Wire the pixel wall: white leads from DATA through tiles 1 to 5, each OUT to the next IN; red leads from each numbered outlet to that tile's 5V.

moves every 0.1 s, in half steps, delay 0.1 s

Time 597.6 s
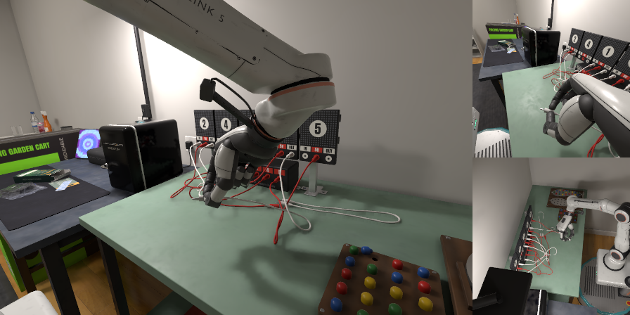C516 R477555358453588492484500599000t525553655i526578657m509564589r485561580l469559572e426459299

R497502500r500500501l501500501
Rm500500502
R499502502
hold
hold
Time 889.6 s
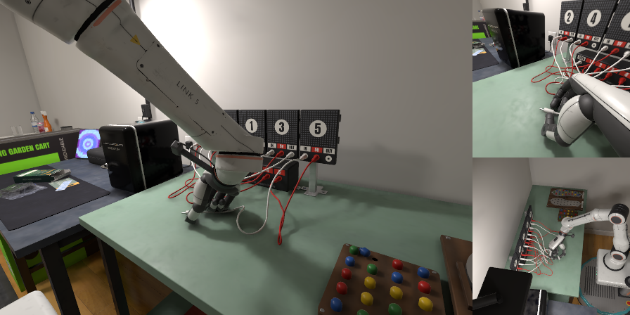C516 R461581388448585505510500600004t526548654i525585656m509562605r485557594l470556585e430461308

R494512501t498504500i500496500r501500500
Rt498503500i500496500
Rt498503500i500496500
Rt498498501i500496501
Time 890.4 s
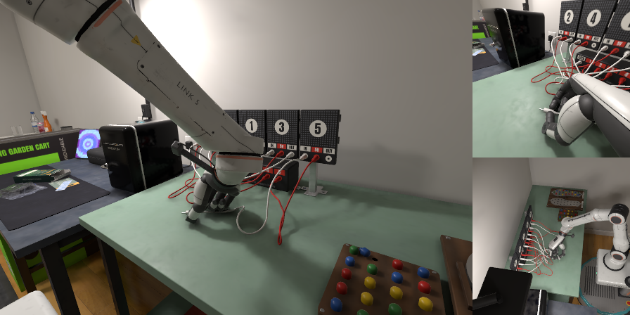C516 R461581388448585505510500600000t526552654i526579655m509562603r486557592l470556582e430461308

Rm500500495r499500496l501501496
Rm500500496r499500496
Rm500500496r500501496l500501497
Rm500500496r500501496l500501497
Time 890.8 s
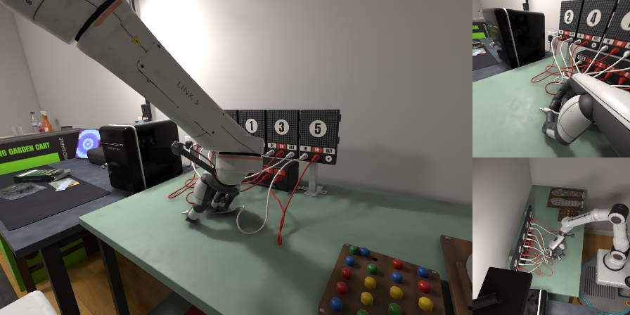C516 R461581388448585505510500600000t527552654i526578655m509562597r486557587l470557578e430461308

hold
R494508501m500500496r500501496l500501497
R494504501m500501496l500501497
R494494501
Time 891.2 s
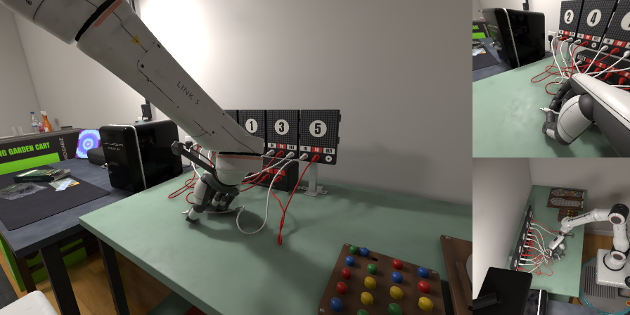C516 R461581388448585505510500600000t526552654i526578655m509562592r486558582l469558574e430461308

R496482499m500502498r499502498l500501499
R497464500502500501500
R497448500t500504498i501496499m500501499
R498438503502506497500t500505498i501495498r500502499
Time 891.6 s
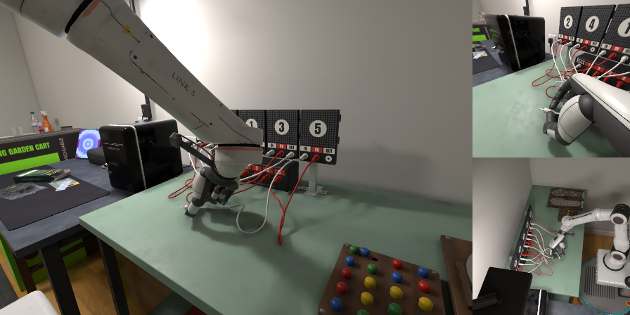C516 R461575388447585505510500600000t525553654i526579656m509564589r486560580l469560572e427461306

R498432506505514493500t500506498
R499434509510528490500t500507497i501493497
R498440513512538487500t500508497
R497444515516544484500i501492496
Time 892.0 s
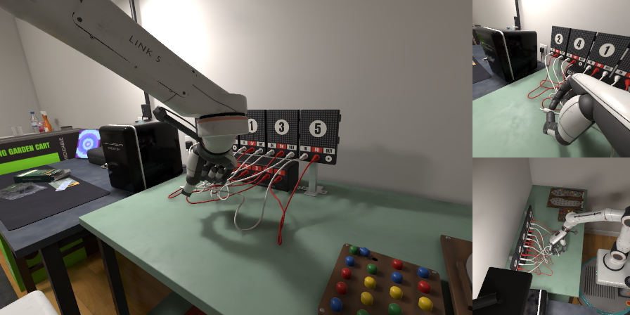C516 R462561390454587517525494597000t525553655i526578656m509564589r486561579l469560572e415458298

R498446516519548484500t501509496
R500450517518550486500
R502452521518550488500
R503454524519548491500
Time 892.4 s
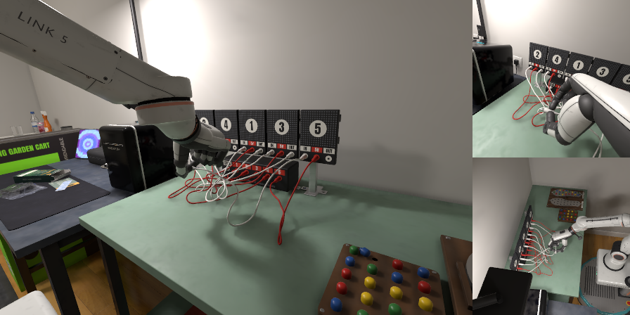C516 R463549396475587542556478580000t525553655i526578657m509564589r486561579l469560572e395459282

R503460524517546493500
R503466524514544498500
R503470527512542501500
R505478528508538503500
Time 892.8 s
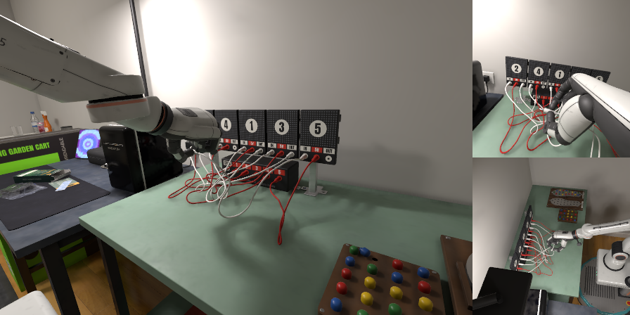C516 R466540401494582557578468554000t525553655i526578657m509564589r486561579l469560572e389463268

R503486524505532506500
R503488524504532508500
R505490528500538510500
R507494532498544513500
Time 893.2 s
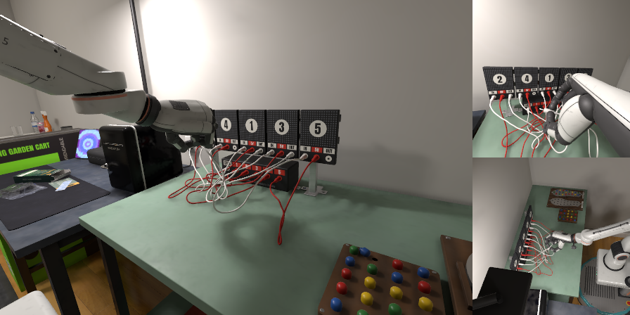C516 R468535406506579561591470530000t525553655i526578657m509564589r486561579l469560572e395462266

R506500533496546517500
R504506535493546517500
R504510535492550519500
R506514533492550519500
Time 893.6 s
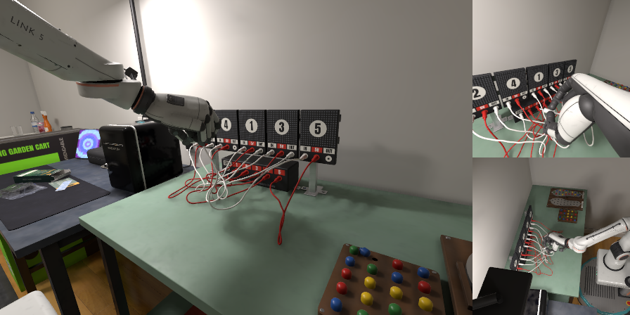C516 R470534413516582554598483497000t525553655i526578657m509564589r486561579l469560572e404458278

R504518532492550519500
R505522531490550520500
R507526532490550520500
R508528533492546519500
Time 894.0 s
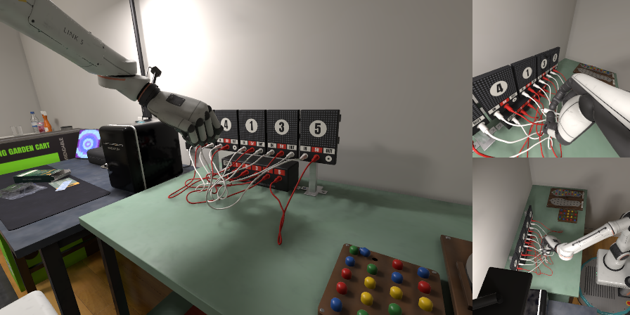C516 R472538418522588542592495461000t525553655i526578657m509564589r486561579l469560572e408457300

R515534540494536515500
R525536547497524510500
R536534556499512504500
R540530558
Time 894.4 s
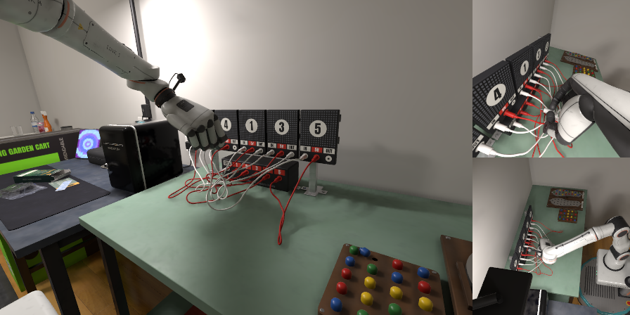C516 R476545426522592533579502439000t525553655i526579657m509564589r486561579l469560572e412463323

R541526556
R534520549
R524512535
R513506519
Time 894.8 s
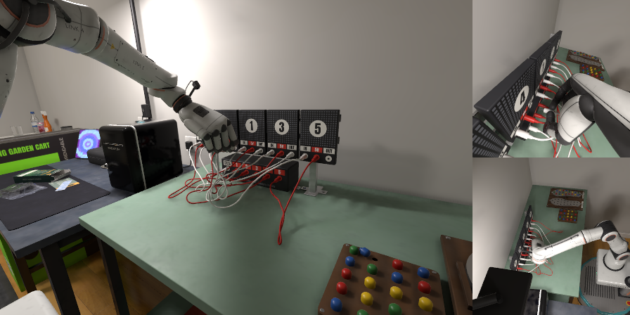C516 R485550438522592532579502439000t525553655i526578657m509564589r486561579l469560572e417469336

R504502508t501508496
Rt500505497i501495497
Rt500504498i501496498
Rm500500501r500500501l501499501
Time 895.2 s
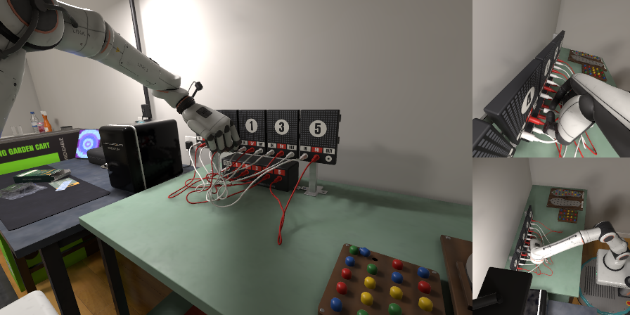C516 R486551439522592533579502439000t525553655i526578656m509564589r486561579l469560572e418471338

R499500502m500500502
R499500504502500497500r500499501
R501500506505500496500
R503500507505502496500
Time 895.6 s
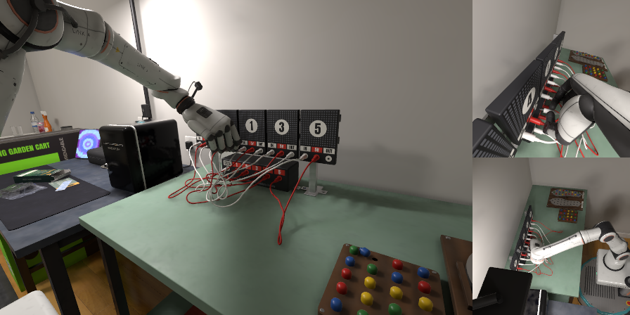C516 R486550440523591534579502439000t525553655i526579657m509564591r486561581l469559573e417470338

R504500505505502496500
R503500507
hold
hold
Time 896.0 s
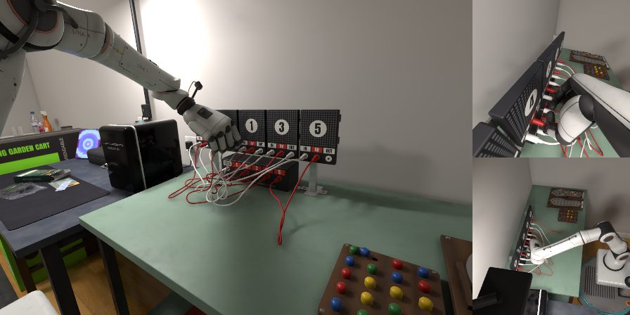C516 R487550441525590536579503439000t525553655i526579657m509564591r486560581l469559573e417471338

hold
R499502502
hold
R500500500
R500500500
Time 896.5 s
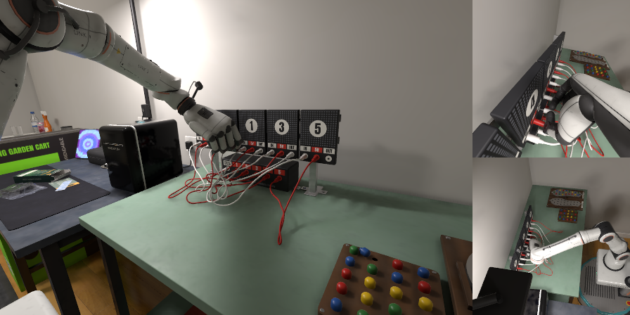C516 R488550442525590536579503439000t525553655i526579657m509564591r486560581l469559573e418471339

R499500502
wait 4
R497502500
hold
hold
hold
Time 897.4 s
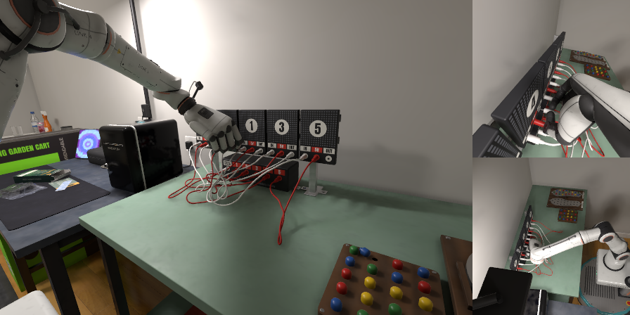C516 R488550442525590536579503439000t525553655i526579657m509564591r486560581l469559573e418471339

hold
R499500502
R499500504
hold
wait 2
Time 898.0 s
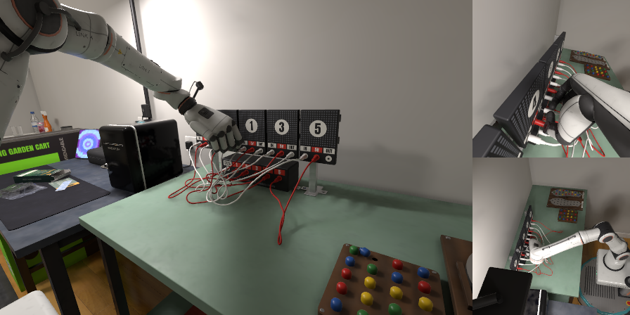C516 R488550442525590536579503439000t525553655i526579657m509564591r486560581l469559573e418471339

hold
R499500502
R500500503
hold
hold
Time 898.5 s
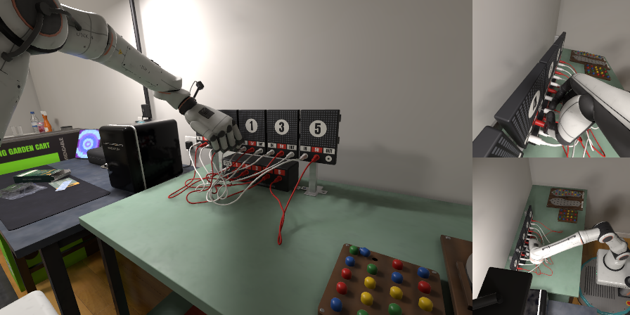C516 R489550442525590536579503439000t524553655i526579657m509564591r486560581l469559573e418471339

Rt501505498i501495498
Rt501506497i501494497m500500499r499501499
R498502503t501507497i501493497l500501499
Rt501508496i501492496
Rt502509496m500500499
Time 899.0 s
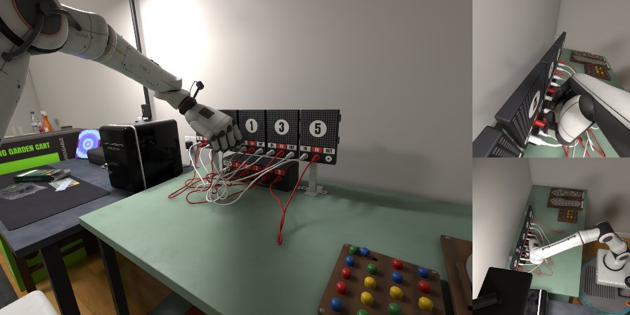C516 R489550443525590536579503439000t524553655i526579657m509564590r486561580l469559573e418471340

hold
Rt502511495i502489494
Rt503517491i503483490m500500501l501499500
Rt503518491
Rm499500500l501500500
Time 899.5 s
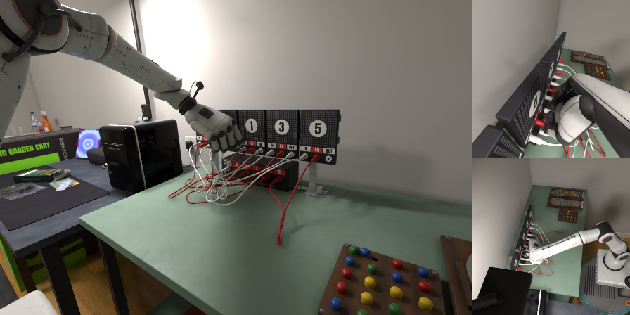C516 R489550443525590536579503439000t524553655i529579657m509564589r485561580l469560573e418471340

R495502507t504517491i493484489m500500499
Rt503514492i493490494r500500499
R499500502t504512494i496490495
R500500503i501487493
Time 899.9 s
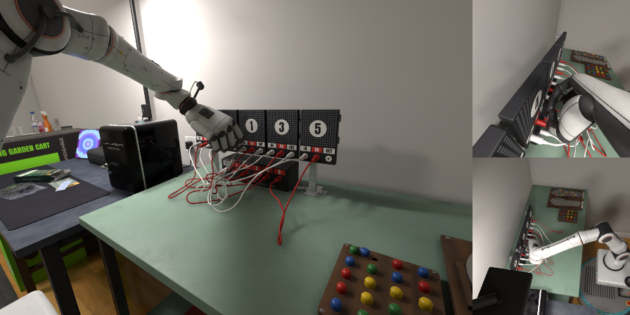C516 R489550443525590536579503439000t521560651i529573654m509564589r485561580l469559573e418472340

hold
R499500502t507513494
R499500502
R499500502t506510495i503490494m500501498r500502498l500501498
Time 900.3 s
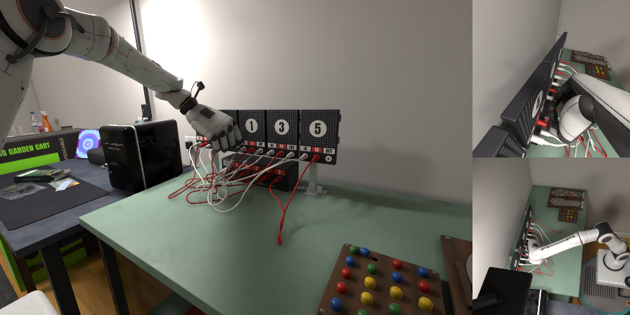C516 R489550444525590536579503439000t520560652i527573654m509564589r486561579l469559572e418472340

Rt505506498i502494497m500501496r500501497l499501497
Rt504501499i500498499l500501498
R497498498t502499500i496501500m500499501r500499500l500499501
R493496495t502493501i498506501m500499508r500495504l501498504
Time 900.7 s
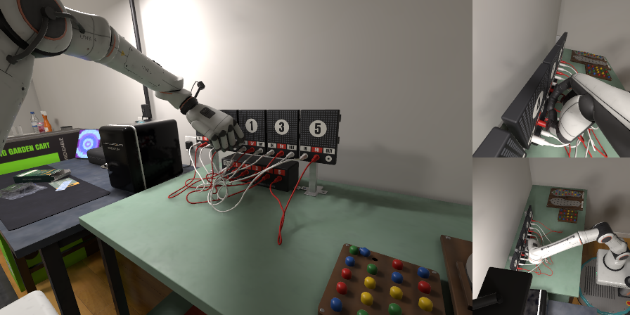C516 R489550444525590536579503439000t522559653i530573655m509565586r486562577l468561570e418472341

R487488488t502489502i499512502m500499513r500496515l502495509
R479480478t501489502i499513502m499498515l502497510
R471474465t500493501i498508501m499498511r500500510
R463470452t500498500m500499507r500500503l500500503
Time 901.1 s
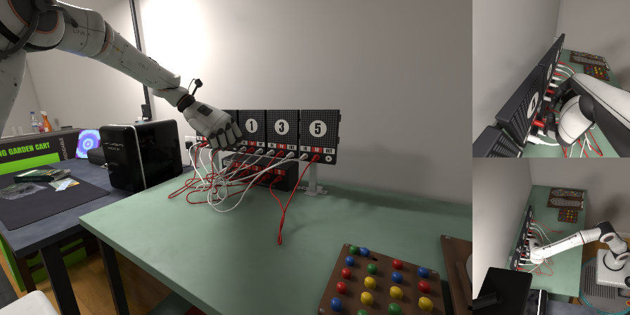C516 R487548441525590537579503439003t523549654i528584657m509563598r486557589l469556579e417470337

R456466444m500500503r500500502l500500503
R453464442t501501500i499499500
R451464438l501500502
R449462434l501499501
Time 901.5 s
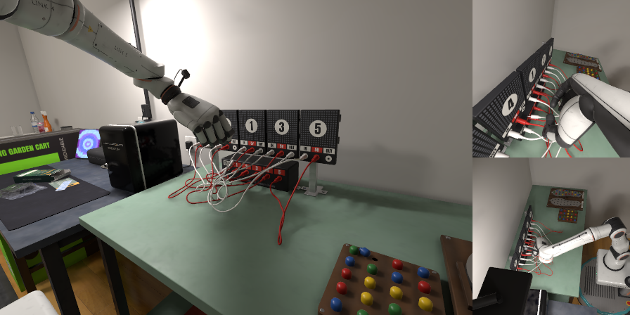C516 R480541431526589537579503439006t523547654i526587657m509562605r486557593l469556583e413463325

R447462433t500501500
R452464433498498499500
R470470446500488493500
R491476461500476486500
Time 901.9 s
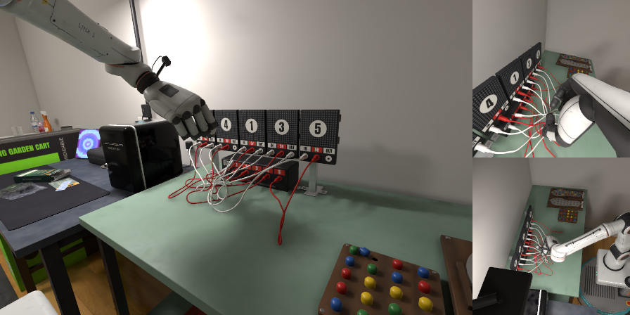C516 R469531415526589538580502440005t524548654i526586657m509562605r486557594l470555584e409459308

R510488475501466481500
R524494483502458477500
R530498485504454474500t500501500
R529502484506454475500
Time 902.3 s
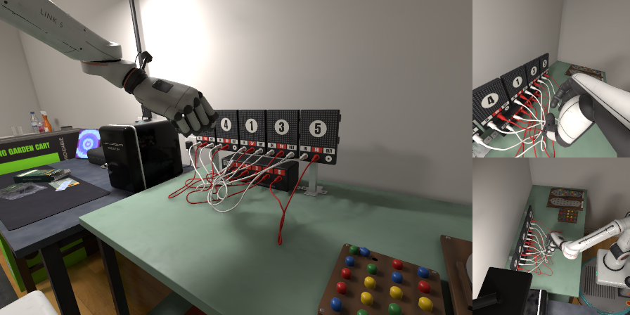C516 R469528410527585544590494457005t524548654i526586657m509562605r486557594l470555584e407457290

R528504481505454476500
R527506480504456478500
R525508476502460480500
R524510473503462482500
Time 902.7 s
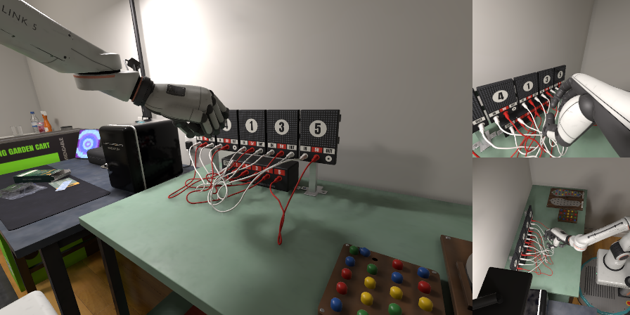C516 R477528406523579557597476494004t524549654i526586657m509562605r486557594l470555584e402459274

R523512472500464486500
R521514471497466488500
R519518470494466491500
R521518468492466494500
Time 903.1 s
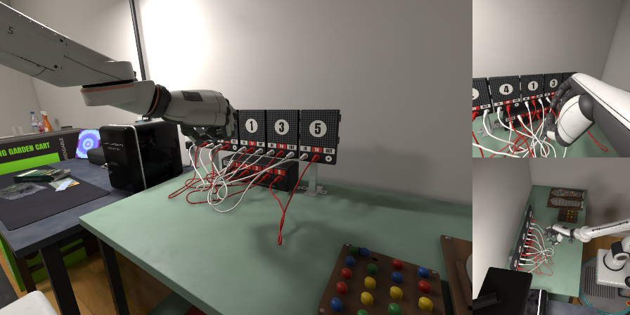C516 R481530401515577562593467518004t524549654i526586657m509562605r486557594l470555584e392462267

R519520467488468496500
R517522463486468500500
R515526462482464504500
R514524463481462506500
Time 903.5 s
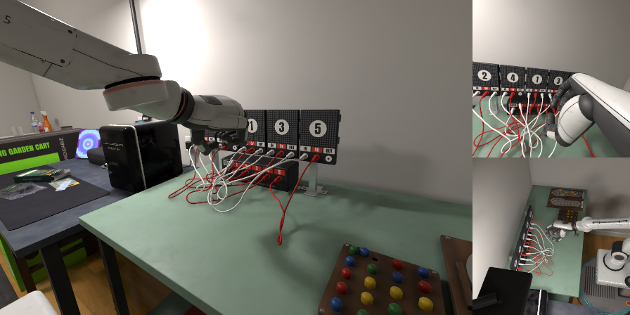C516 R485535392500582557582467547004t524549654i526586657m509562605r486557594l470555584e386462273

R512530462479460509500
R510534458476458513500
R509534460475458514500
R508534461474458516500
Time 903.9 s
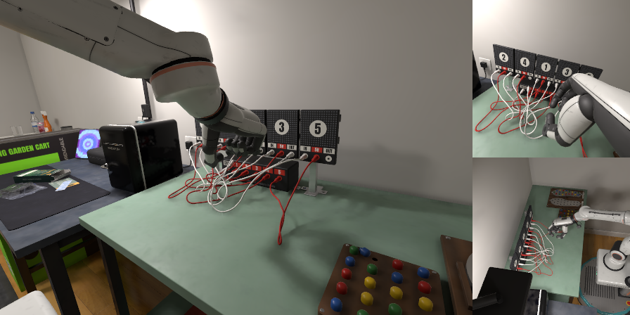C516 R486541382480589541565481573004t524549654i526586657m509562605r486557594l470555584e393459285

R506528467480466515500
R502522477486476510500
R499512487492486504500
hold
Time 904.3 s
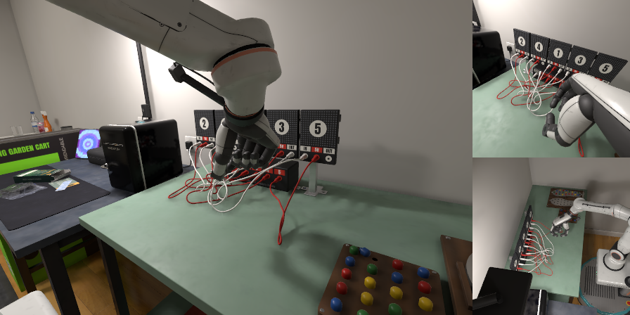C516 R487547373463591520546498589004t524549654i526586657m509562605r486557594l470555584e407457292

hold
hold
hold
hold
R499500504
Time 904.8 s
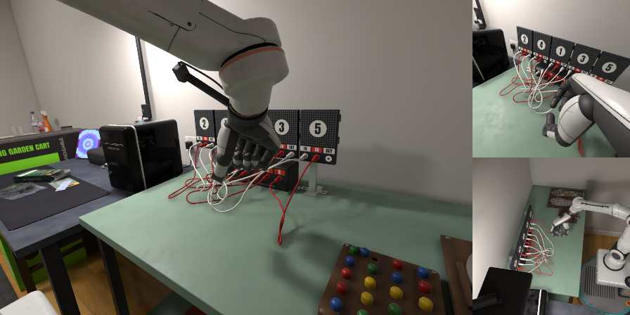C516 R487548373462591518544500590004t524549654i526586657m509562605r486557594l470555584e408457293

hold
hold
hold
R496516509500494500500
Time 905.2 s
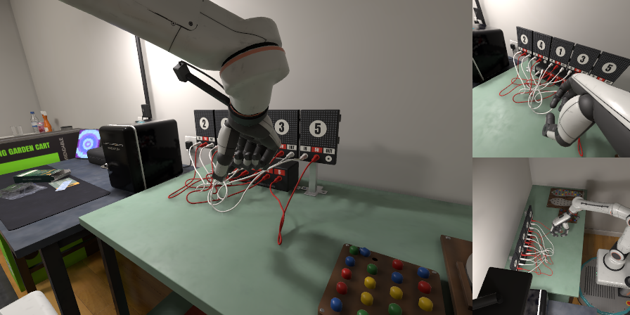C516 R487547373462591518544500590004t524549654i526586657m509562605r486557594l470555584e409457293

R496534519500486500500
R497552532500478500500
R498564538500472500500
R498570540500468500500
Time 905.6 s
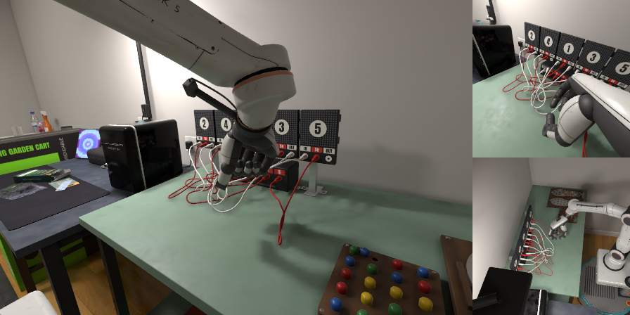C516 R487555378460591513532500595004t524549654i526586657m509562605r486557594l470555584e416458296

R497570542500468500500
R495566541500472500500
R494564535500474500500
R496552526503482500500
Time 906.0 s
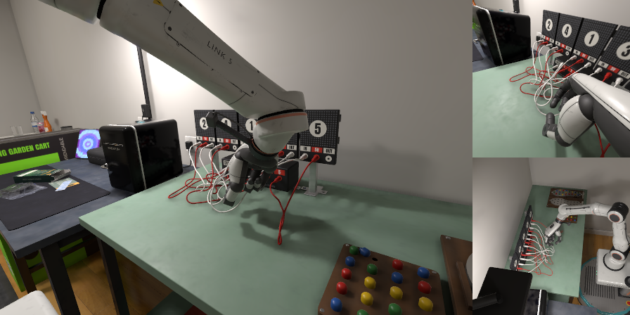C516 R486570386458591503509501600004t524549654i526586657m509562605r486557594l470555584e433462307

R497542518503492500500
R496532509i500498499
R495528507500500500500
R497522505
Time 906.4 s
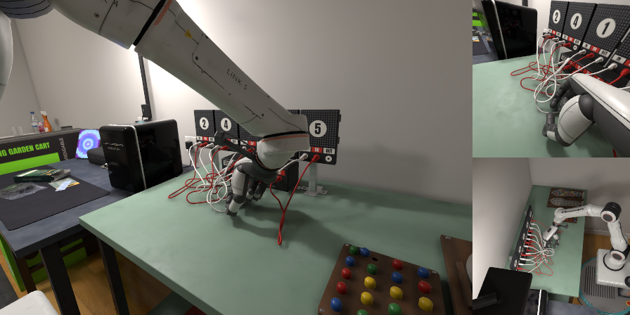C516 R486578389458591501502500600004t524549654i526586657m509562605r486557594l470555584e440466312

R498516503
hold
hold
Rt500501500i500498500
Rt500504500i500495500
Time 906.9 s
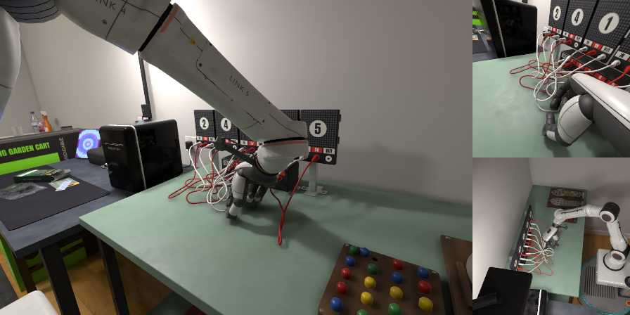C516 R486581390458591501502500600003t525549654i526585656m509562605r486557594l470555584e442467313

hold
Ri500495501
Rt499503501i500495501
hold
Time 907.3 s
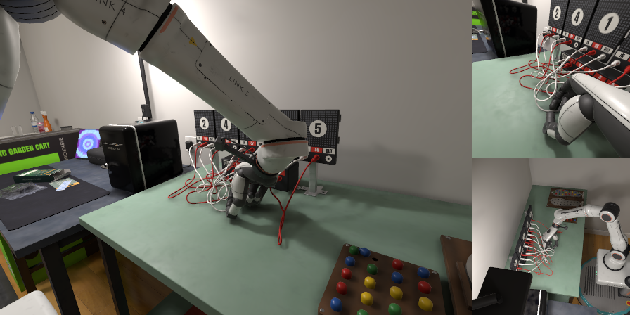C516 R486581390458591501502500600000t525553654i526580657m509561605r486557594l470555584e442467313

Rt500503501i501495500
Rt500504500i501494499
hold
Rt499504500i500495499
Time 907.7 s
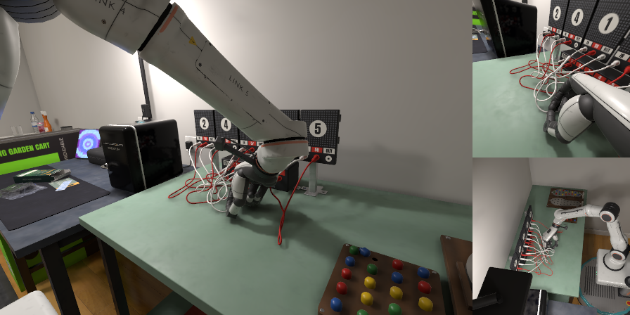C516 R486581390458591501502500600000t525556655i527574657m509561605r486557594l470555584e442467313

R497506500t499504500
Ri500499499
Rt500505497i501494496m500500499r500500499l500501499
Rt501510494i503489493m500500496r500500496l501501497
Rt502515492i504484490m500500495l501501496
Rt501515492i503484490m500500495r500500496l501501496
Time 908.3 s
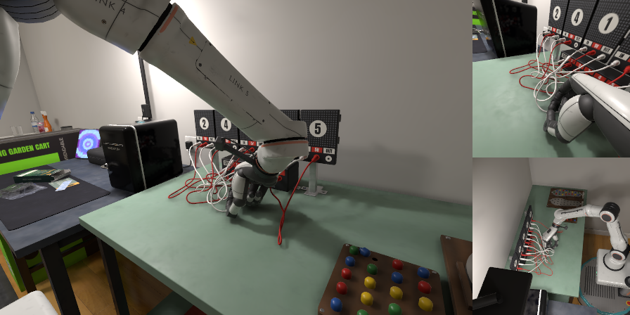C516 R486581390458591501502500600000t526557655i528574657m509562603r486557591l470556582e442467313

Rm500500495r500500496l501501496
Rm500500496r500500496
Rm500500496r500501496l500501497
Rm500500496r500501496l500500497
